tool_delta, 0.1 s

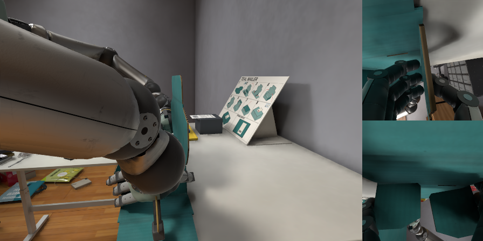R -60 239 406, -11 60 79, -98 8 -20, 126, tips 0 -81 141, 23 84 140, 0 85 139, -23 97 132. L -25 224 612, 22 49 -85, 97 -22 12, 5, tips 0 15 143, 23 -13 145, 0 -9 146, -23 -3 143. Base. Camera 269, 0 22 98, 100 1 0

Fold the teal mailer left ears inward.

R500500500500500500500t500508504i500495503m500495503r500497502 L500500500500500500504t500502500i500499500m500497500r500495501 B500500500
